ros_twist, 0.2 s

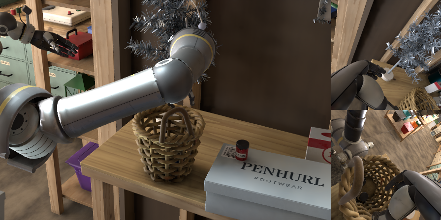R 533 -352 247, 13 -31 -94, -14 93 -33, 32, tips 13 8 104, 12 70 105, 5 36 62, -8 34 55, -18 33 50. L 524 49 342, -2 -93 -38, -95 -10 29, 81, tips 13 10 103, 18 -89 104, 3 -89 105, -11 -90 102, -24 -88 86. Camera -630 -897 915, 78 40 -47, 46 -89 1

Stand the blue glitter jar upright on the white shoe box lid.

right_twist: {linear: {x: 0.000, y: 0.047, z: -0.038}, angular: {x: -0.32, y: 0.22, z: 1.20}}
right_gripper: {position: 0.033}
right_thumb: {thumb_x: 0.000, thumb_y: 0.000, thumb_z: 0.000}
right_index: {index_x: 0.000, index_y: 0.000, index_z: 0.000}
right_middle: {middle_x: 0.000, middle_y: 0.000, middle_z: 0.000}
right_ring: {ring_x: 0.000, ring_y: 0.000, ring_z: 0.000}
right_little: {little_x: 0.000, little_y: 0.000, little_z: 0.000}
left_twist: {linear: {x: 0.000, y: 0.000, z: 0.000}, angular: {x: 0.00, y: 0.00, z: 0.00}}
left_gripper: {position: 0.081}
left_thumb: {thumb_x: 0.000, thumb_y: 0.000, thumb_z: 0.000}
left_index: {index_x: 0.000, index_y: 0.000, index_z: 0.000}
left_middle: {middle_x: 0.000, middle_y: 0.000, middle_z: 0.000}
left_ring: {ring_x: 0.000, ring_y: 0.000, ring_z: 0.000}
left_little: {little_x: 0.000, little_y: 0.000, little_z: 0.000}
